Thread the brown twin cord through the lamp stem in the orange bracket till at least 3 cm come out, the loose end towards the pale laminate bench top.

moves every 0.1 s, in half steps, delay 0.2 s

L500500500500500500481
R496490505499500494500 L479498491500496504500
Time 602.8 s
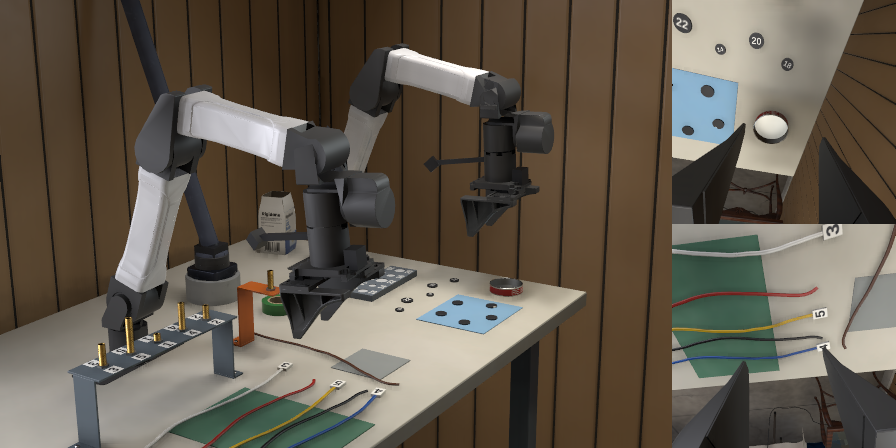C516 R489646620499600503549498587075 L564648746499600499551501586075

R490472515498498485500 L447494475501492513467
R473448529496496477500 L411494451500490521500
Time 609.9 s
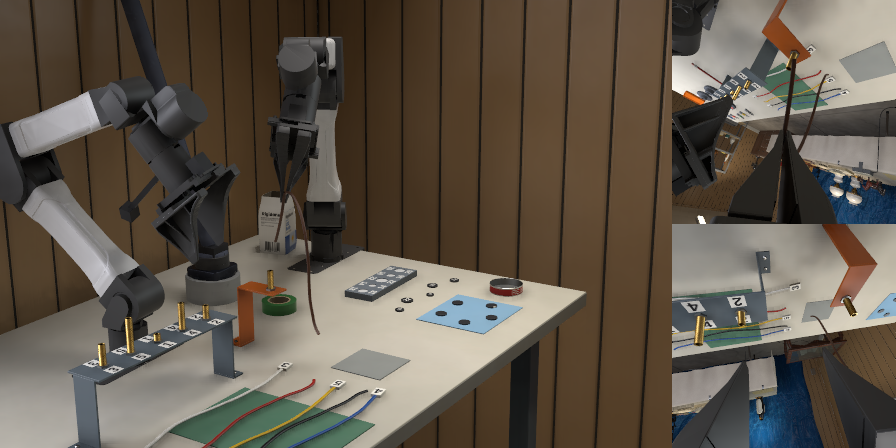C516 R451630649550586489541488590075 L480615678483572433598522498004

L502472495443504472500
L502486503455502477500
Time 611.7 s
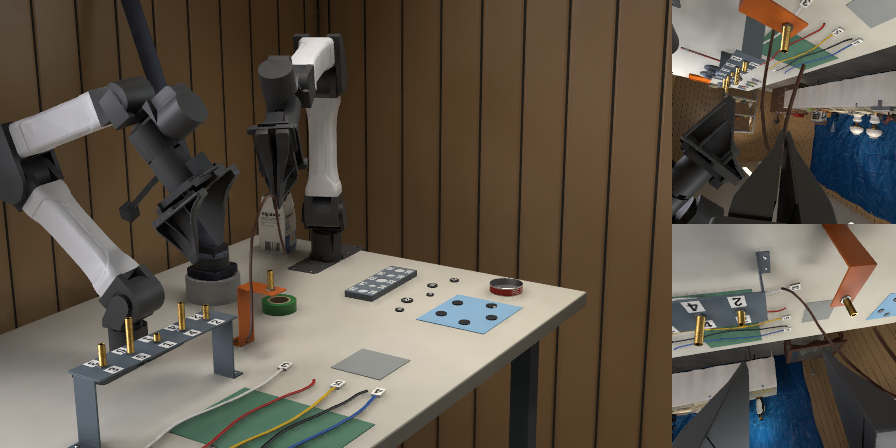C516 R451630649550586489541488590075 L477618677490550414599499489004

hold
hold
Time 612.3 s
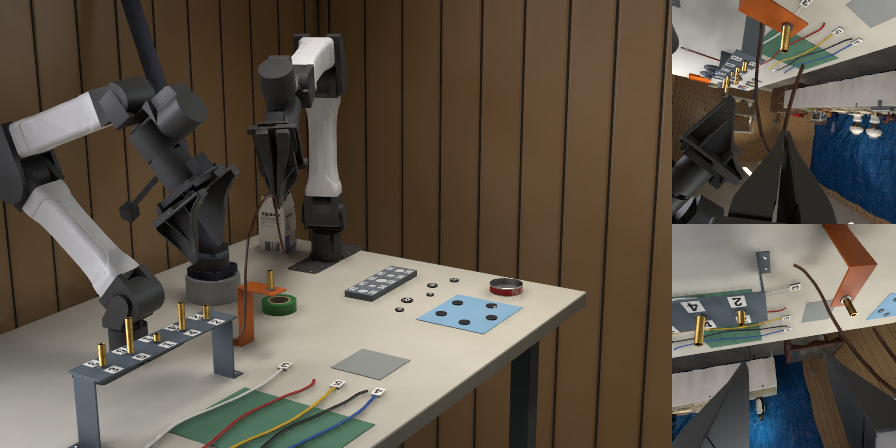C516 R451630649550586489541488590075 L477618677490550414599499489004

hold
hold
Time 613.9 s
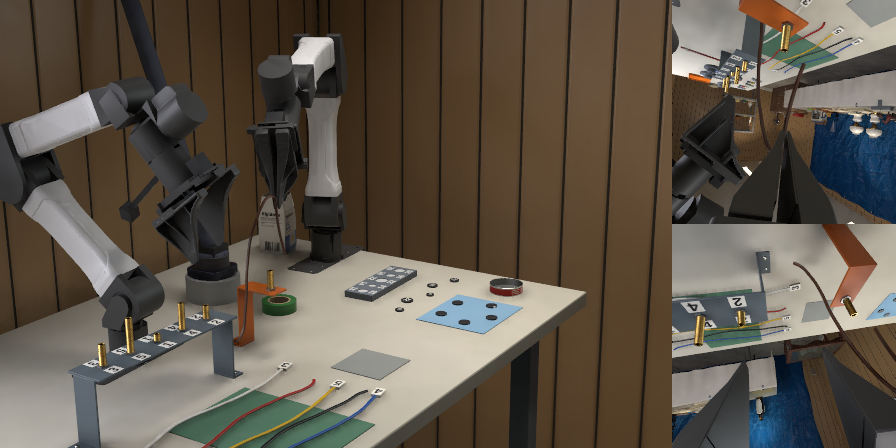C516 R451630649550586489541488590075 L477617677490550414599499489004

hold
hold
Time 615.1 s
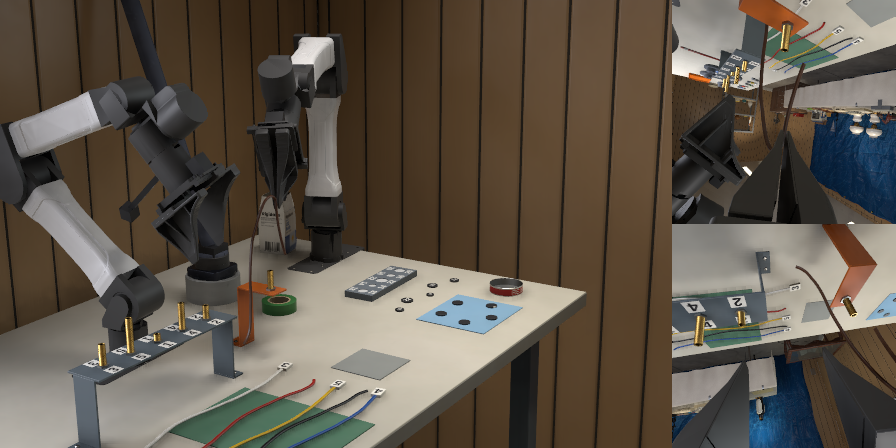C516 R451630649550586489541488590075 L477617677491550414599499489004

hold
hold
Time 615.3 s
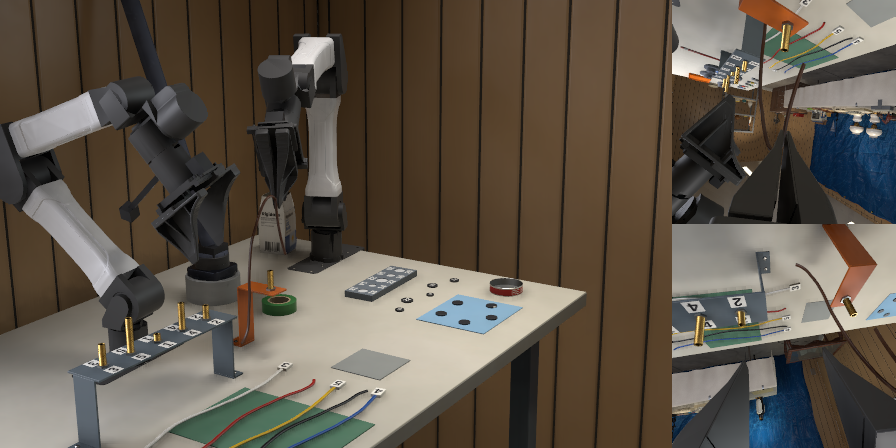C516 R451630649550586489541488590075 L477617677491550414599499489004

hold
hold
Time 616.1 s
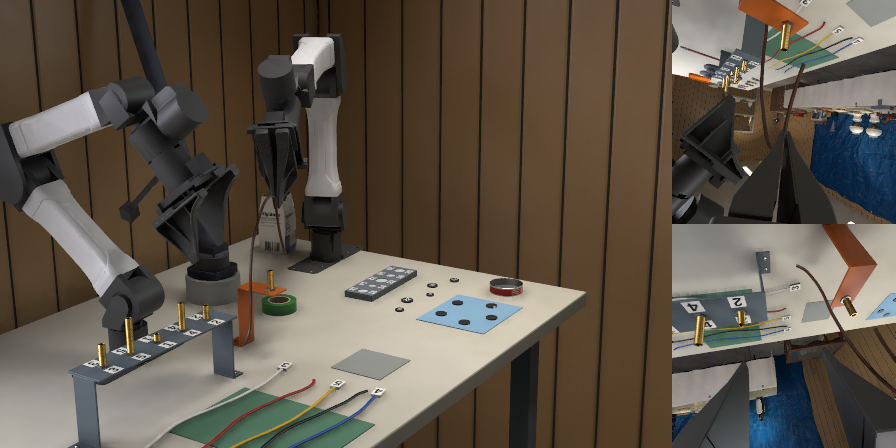C516 R451630649550586489541488590075 L477617677491550414599499489004

hold
hold
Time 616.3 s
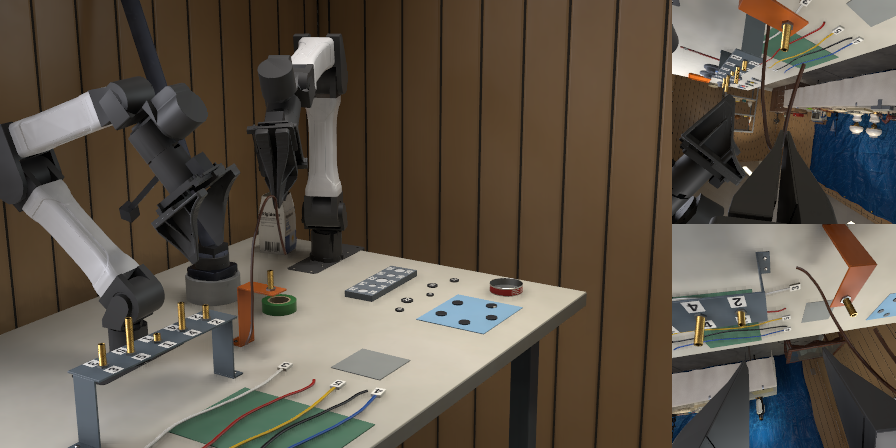C516 R451630649550586489541488590075 L477617677491550414599499489004

hold
hold
hold
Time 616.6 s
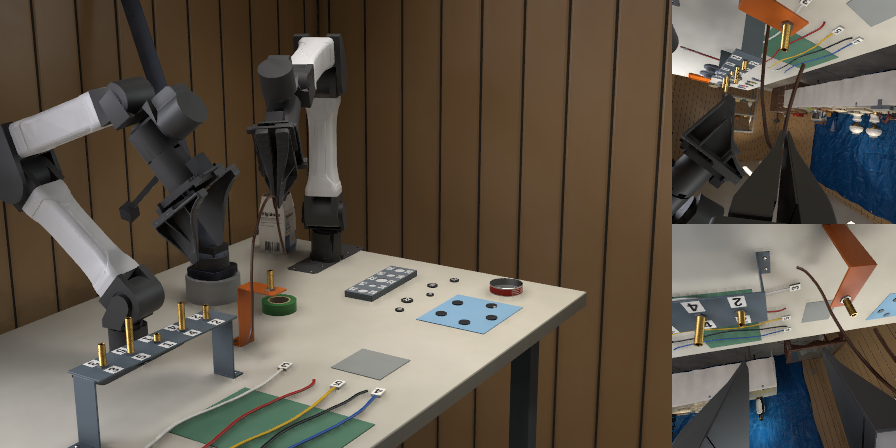C516 R451630649550586489541488590075 L477617677491550414599499489004

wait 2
L482484476493502508500
L467488470494502517500
L459492463496504521500
L454496459495504524500
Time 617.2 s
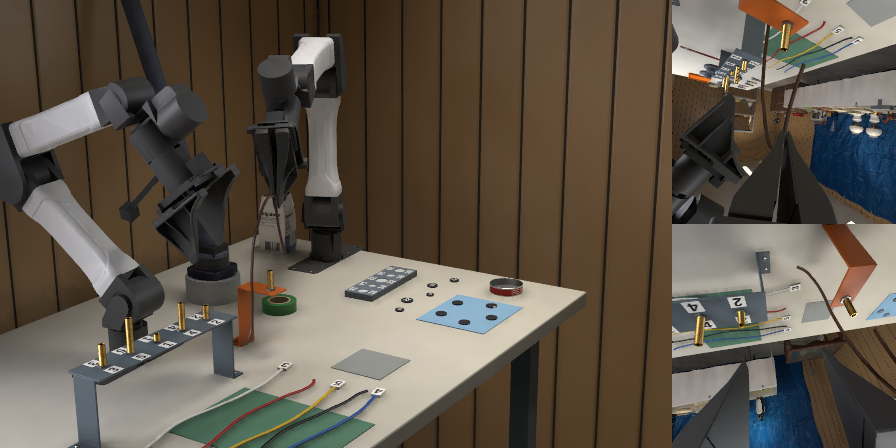C516 R451630649550586489541488590075 L477617677491550414599499489004

L458494462495504524500
L464490465
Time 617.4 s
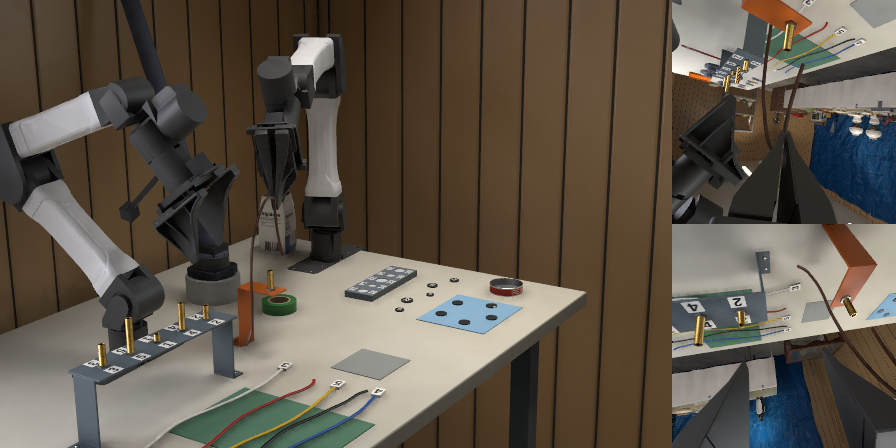C516 R451630649550586489541488590075 L476618676489550414599502489004

L473482472493502516500
hold
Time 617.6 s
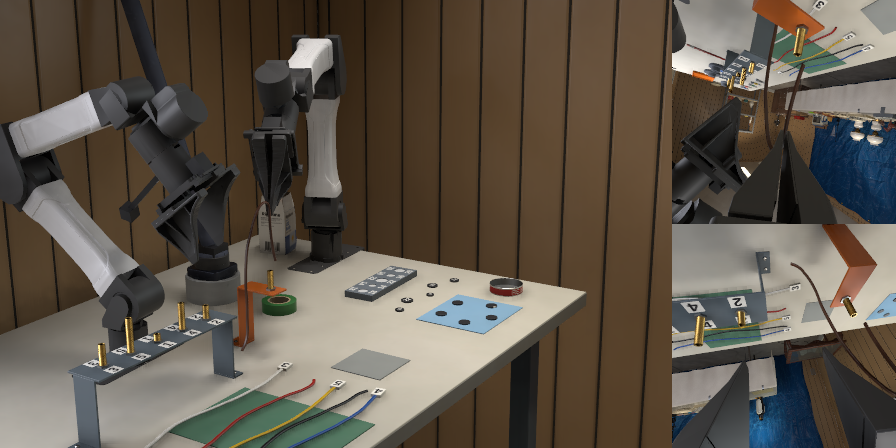C516 R451630649550586489541488590075 L474620674487551415599506488004

hold
L486474478
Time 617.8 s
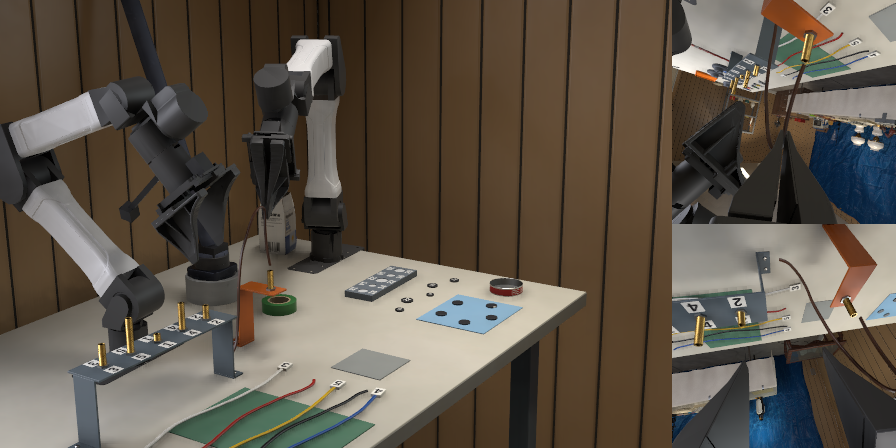C516 R451630649550586489541488590075 L473621673485551415599509488004

hold
hold
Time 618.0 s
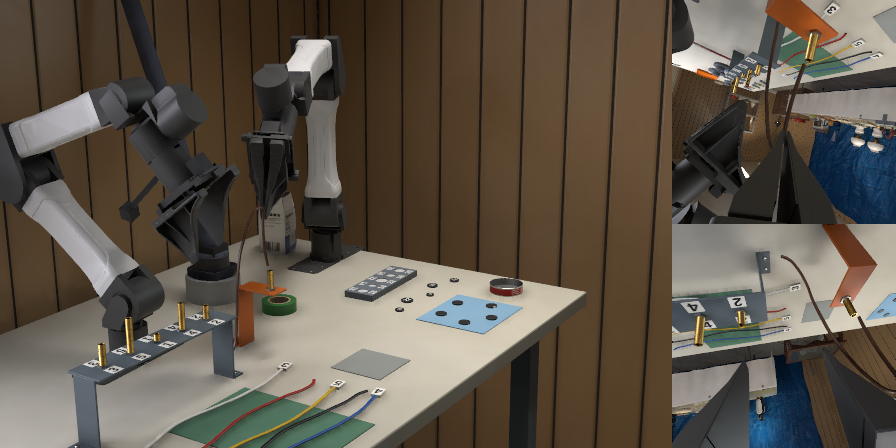C516 R451630649550586489541488590075 L472620673484551415599511488004

hold
hold
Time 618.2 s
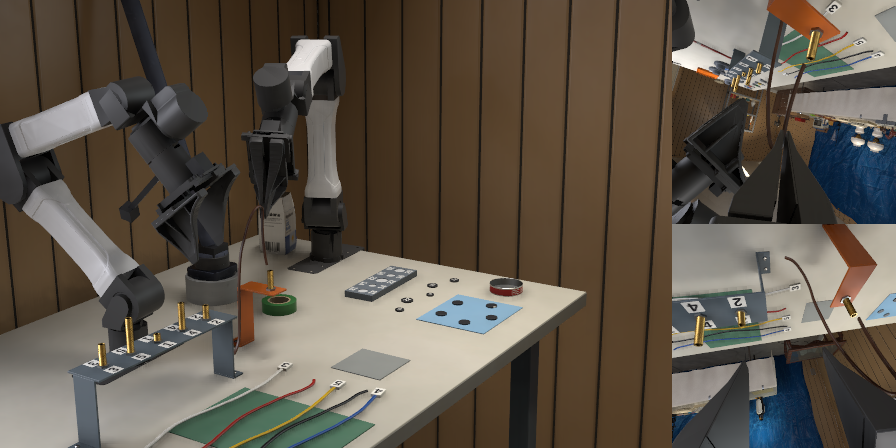C516 R451630649550586489541488590075 L472620673484550415599511488004

hold
hold
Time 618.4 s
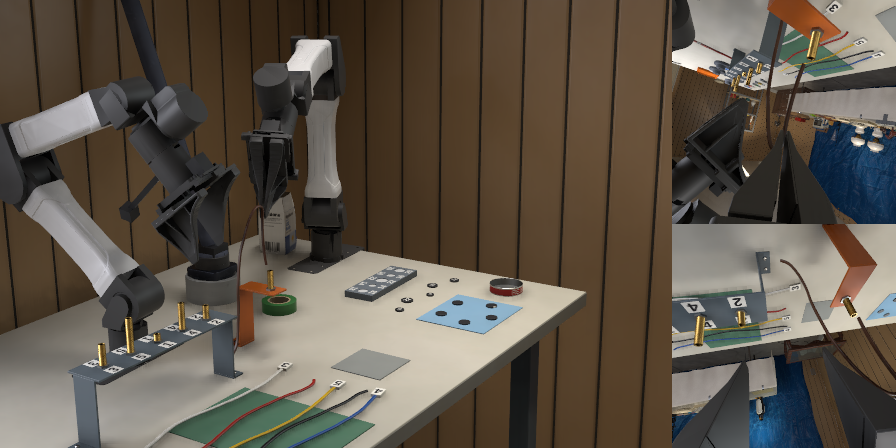C516 R451630649550586489541488590075 L472620673484550415599511488004

hold
hold
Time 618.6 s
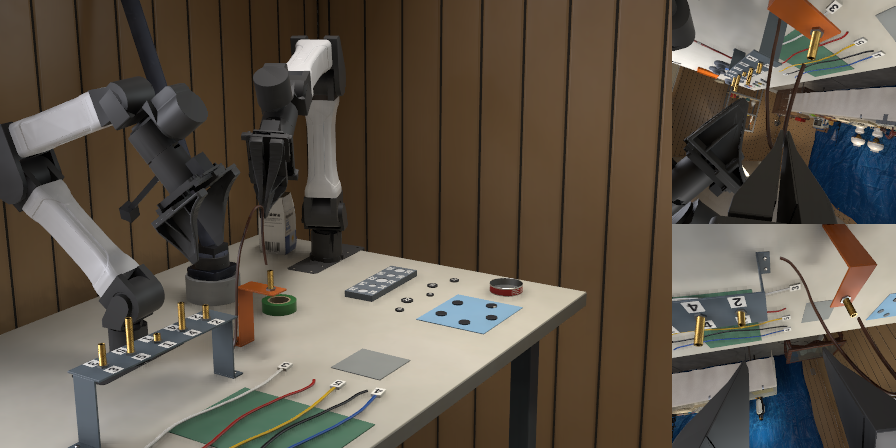C516 R451630649550586489541488590075 L472620673484550415599511488004

hold
hold
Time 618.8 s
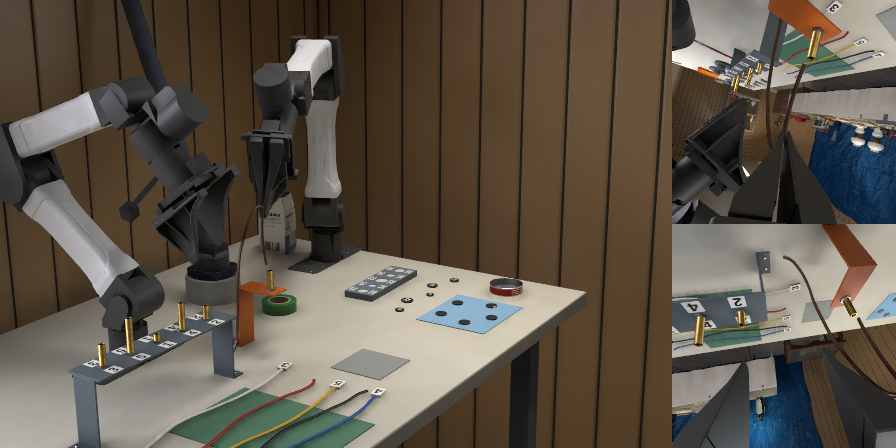C516 R451631649550586489541488590075 L472620673484550415599511488004

hold
hold
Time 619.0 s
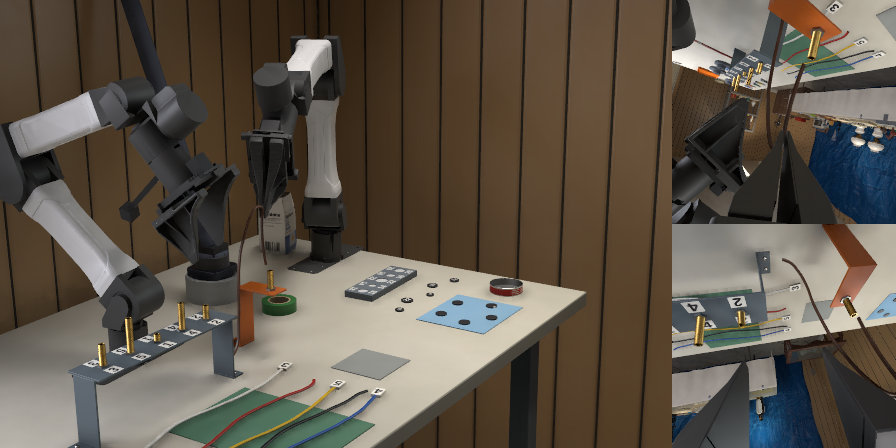C516 R451631649550586489541488590075 L472620673484550415599511488004

hold
hold
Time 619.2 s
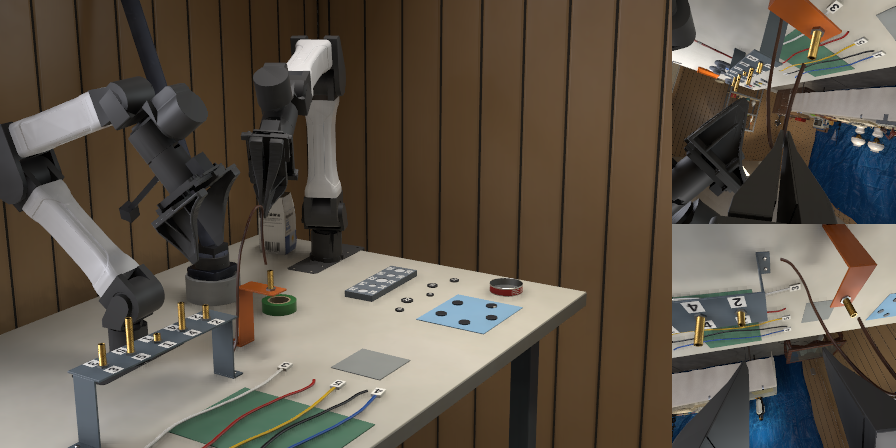C516 R451631649550586489541488590075 L472620673484550415599511488004

hold
hold
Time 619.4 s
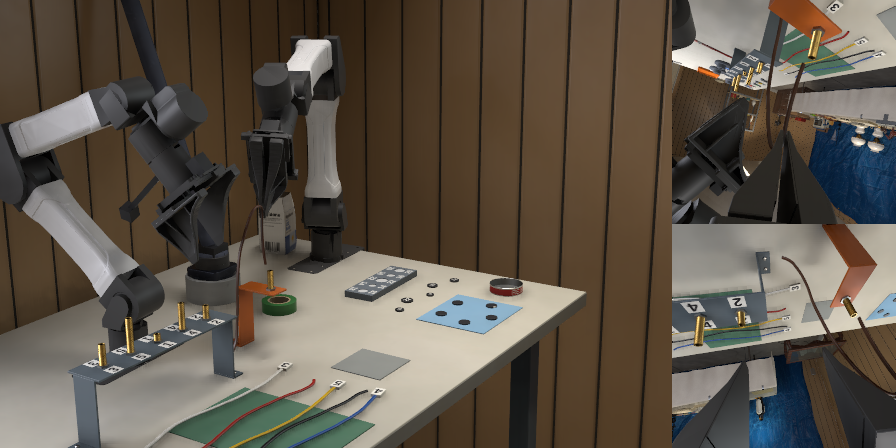C516 R451631649550586489541488590075 L472620673484550415599511488004

hold
hold
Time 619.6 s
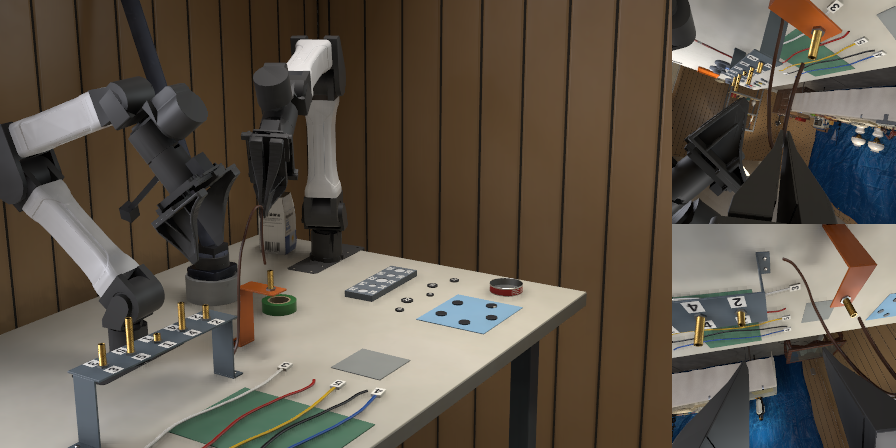C516 R451631649550586489541488590075 L472620673484550415599511488004

hold
L492484482493500504500
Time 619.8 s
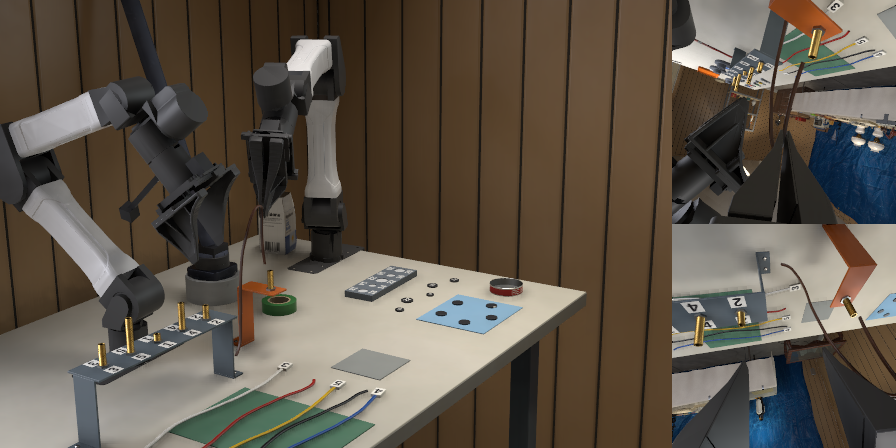C516 R451631649550586489541488590075 L472620673484550415599511488004

L503490480495494498500
L515498478497490495500
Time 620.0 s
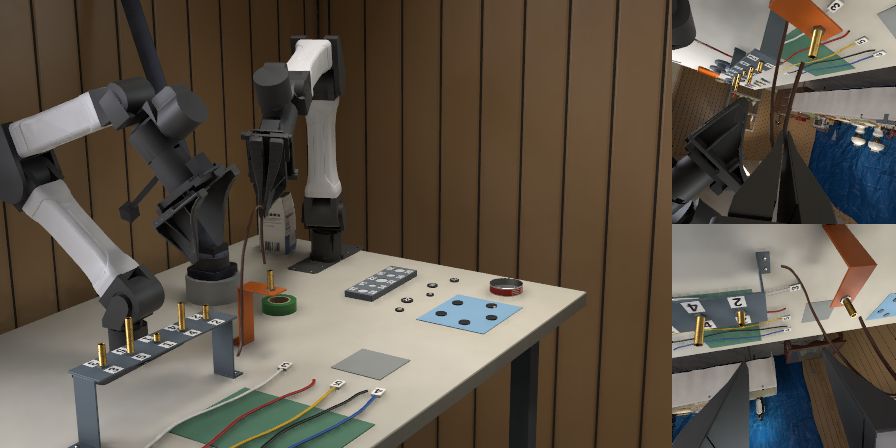C516 R451631649550586489541488590075 L472620673484550415599511488004

L517500477499488494500
hold
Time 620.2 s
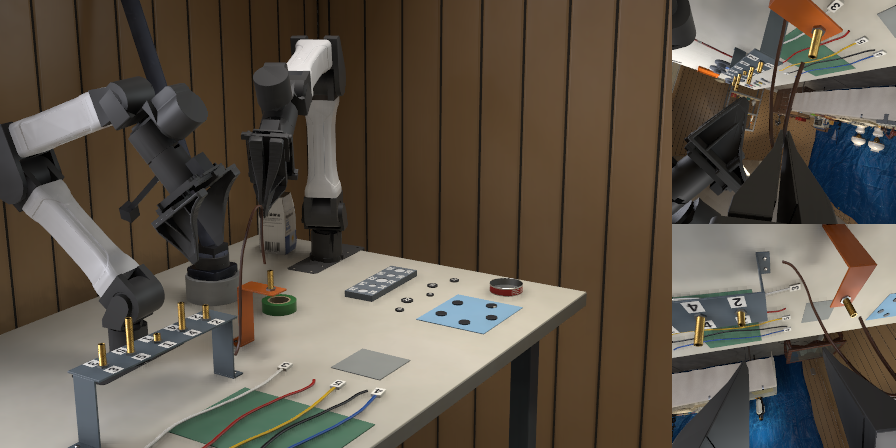C516 R451631649550586489541488590075 L472620673484550415599511488004

hold
hold
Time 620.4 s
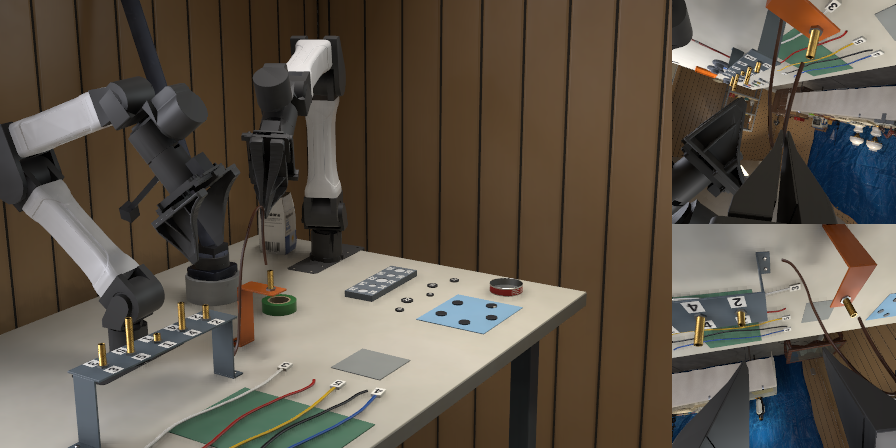C516 R451631649550586489541488590075 L473620672486550415599510490004

hold
hold
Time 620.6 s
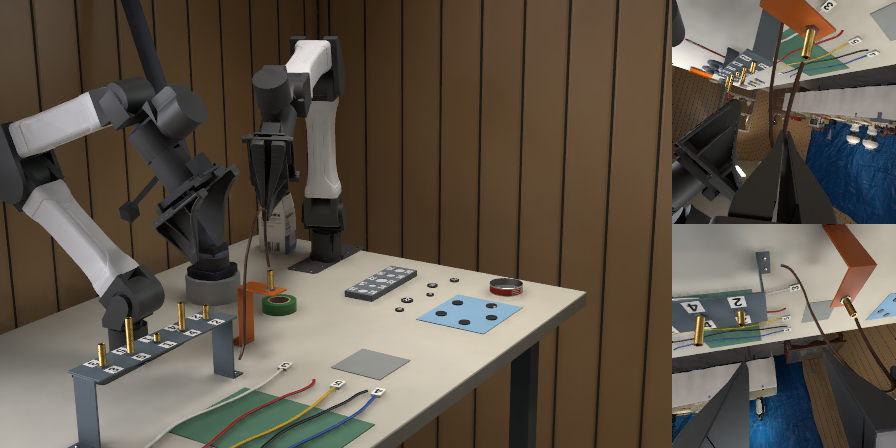C516 R451631649550586489541488590075 L474621671488551415599509492004

L500510491502498499500
L499524494506500499500
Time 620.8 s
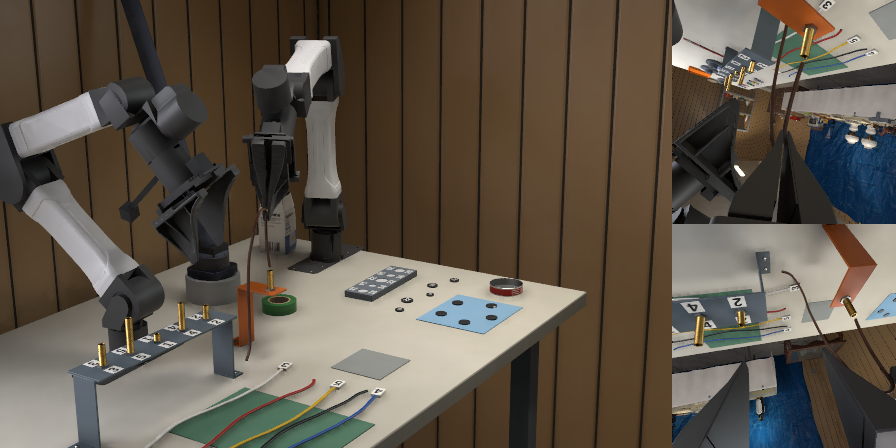C516 R451631649550586489541488590075 L474621671489551415599509492004

L499530494
L499532494507500501500
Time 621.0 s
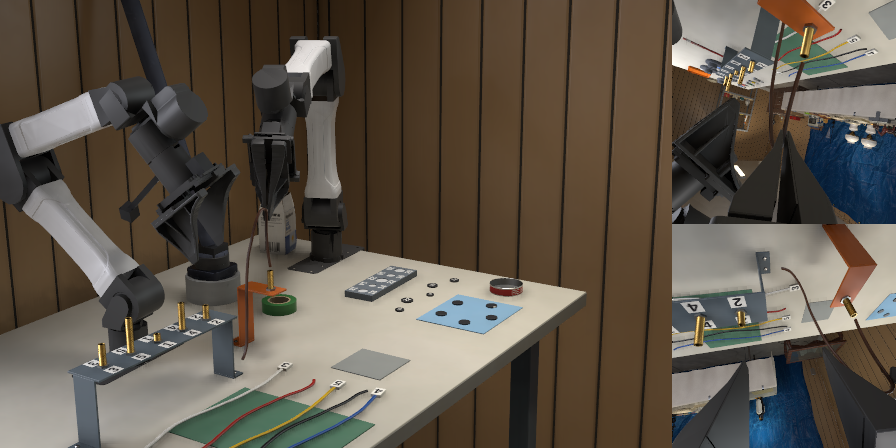C516 R451631649550586489541488590075 L474621671489551415599509492004

hold
hold
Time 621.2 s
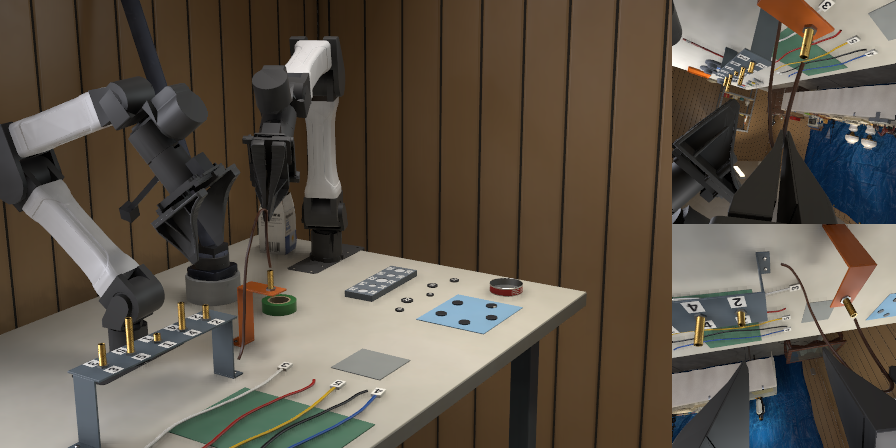C516 R451631649550586489541488590075 L474621671489551415599509492004

L498520497504500500500
L498520497
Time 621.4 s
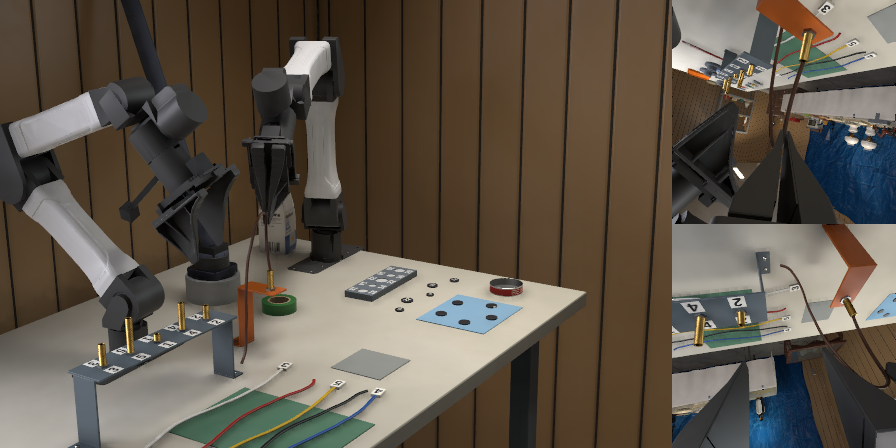C516 R451631649550586489541488590075 L474622671489552415599509492004

L499522498
L505532502510498497500
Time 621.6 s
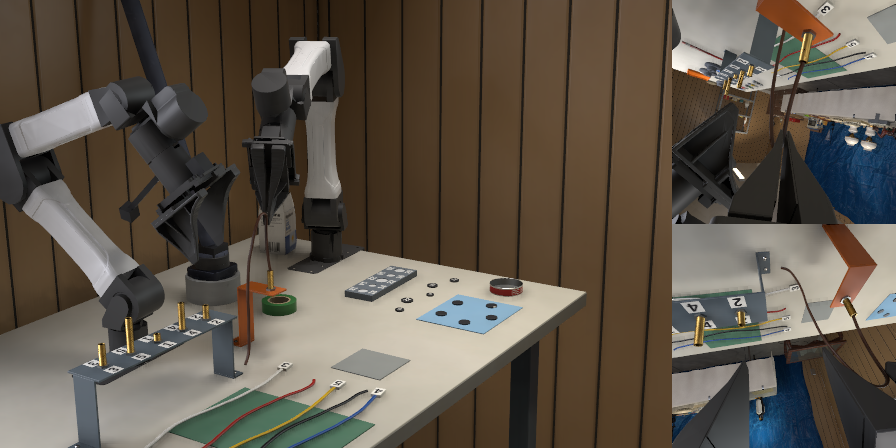C516 R451631649550586489541488590075 L474622671489552415599509492004

L510544506516496496500
L515552510519494494500
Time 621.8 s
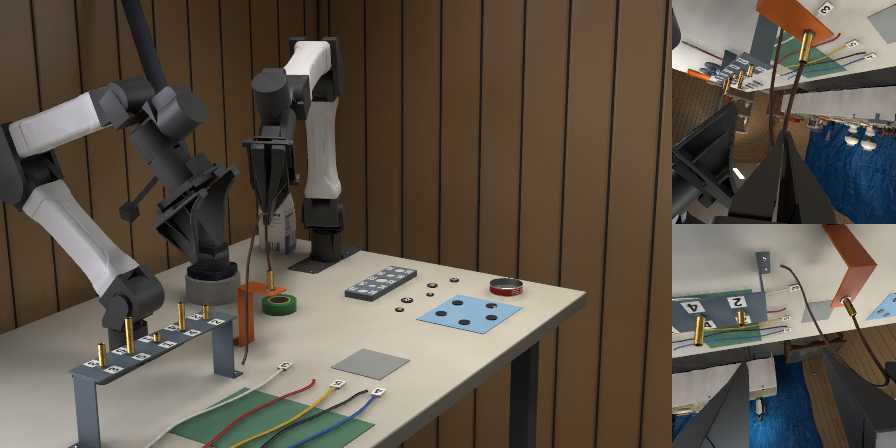C516 R451631649550586489541488590075 L474622671489552415599509492004

L516556512521494493500
L514552513519494494500
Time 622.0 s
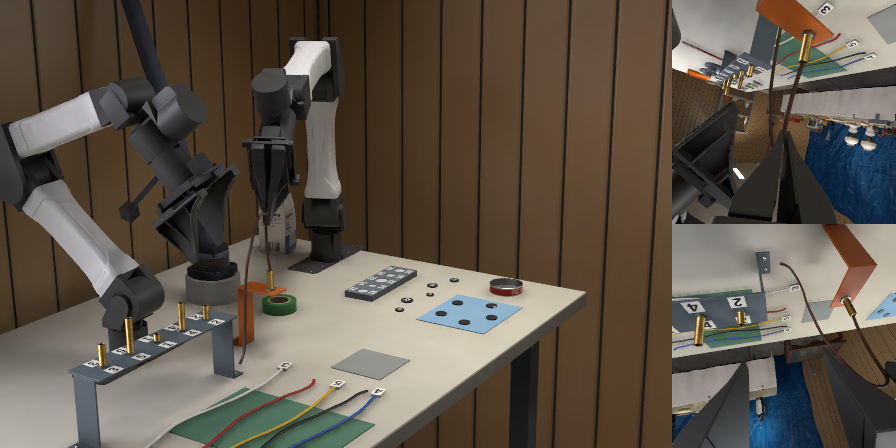C516 R451631649550586489541488590075 L474623671489552415599508492004

L512544509
hold
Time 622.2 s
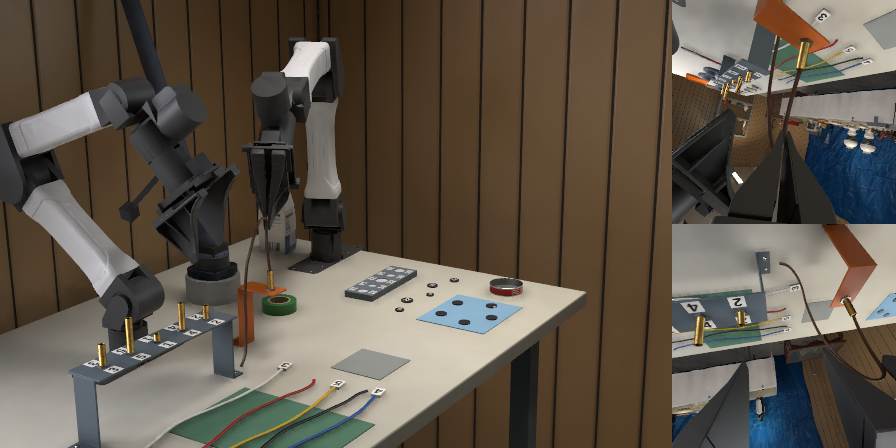C516 R451631649550586489541488590075 L474625671490555417599508493004

hold
hold
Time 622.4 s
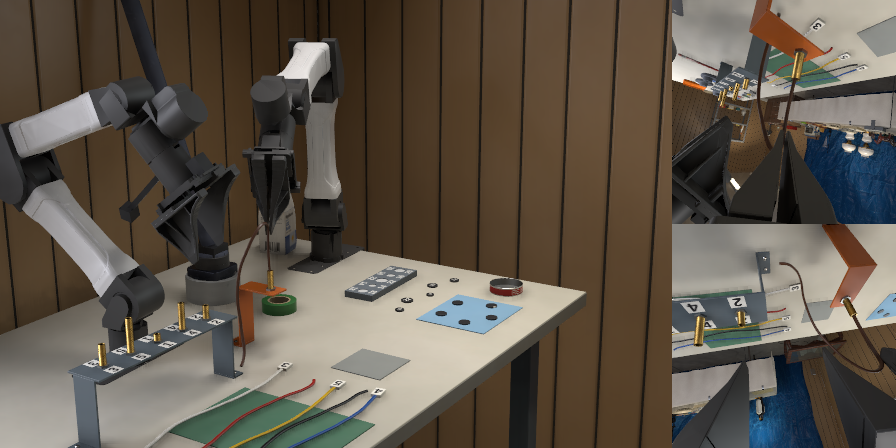C516 R451631649550586489541488590075 L475627672491557418600507494004

hold
hold
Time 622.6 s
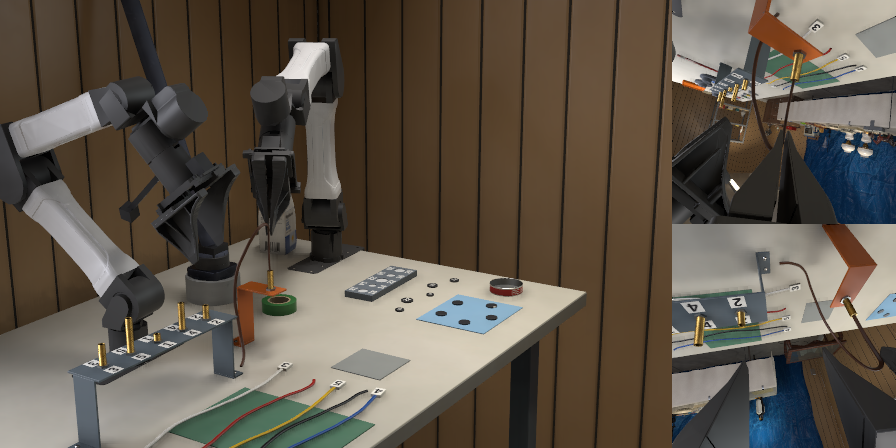C516 R451631649550586489541488590075 L475627672491557418600507494004

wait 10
L503532494503498498500
L500538484497498499500
L497552483496498500500
L497568483
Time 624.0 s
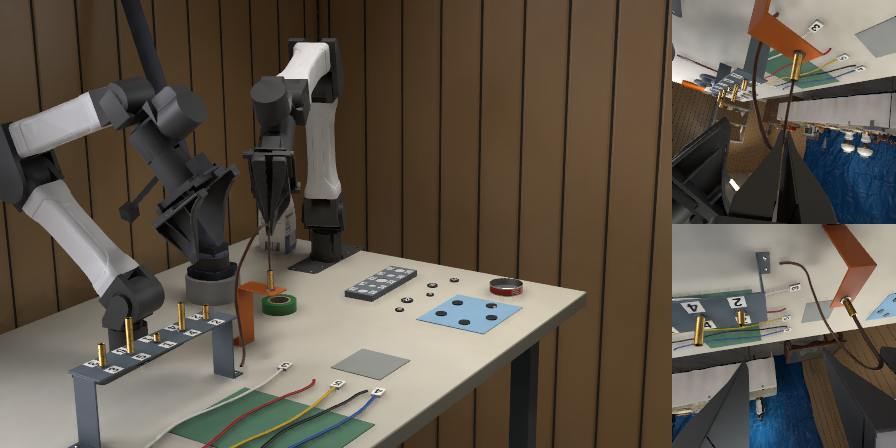C516 R451631649550586489541488590075 L475627672491557418600507494004

L497580490500498500500
L498584497503498498500
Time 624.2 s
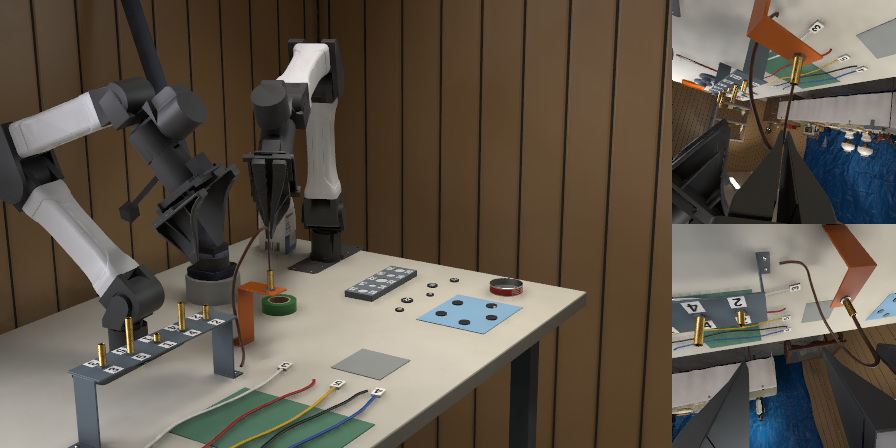C516 R451631649550586489541488590075 L475629671491556418600507494004

L500578500506498499500
L501568502506498499500
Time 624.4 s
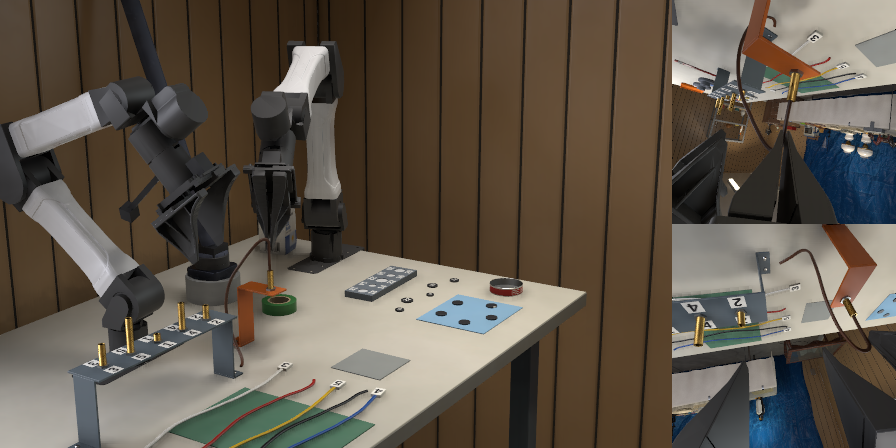C516 R451631649550586489541488590075 L474634671491557418600507494004

L500550500
hold
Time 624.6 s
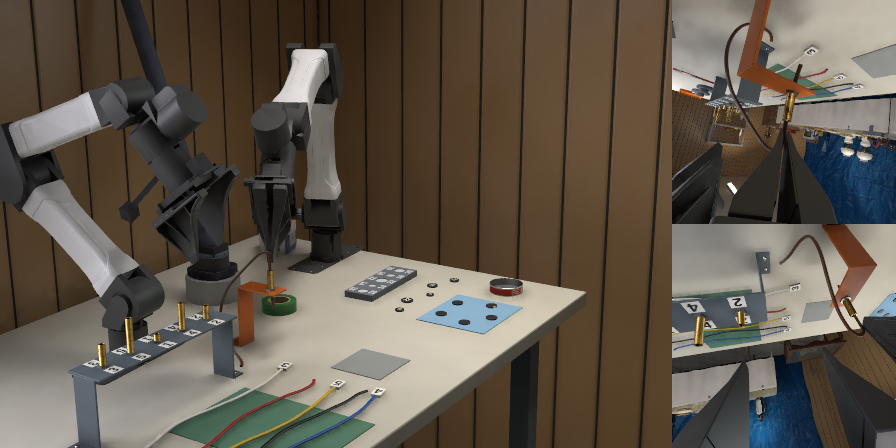C516 R451631649550586489541488590075 L474639672491558419600507494004

hold
hold
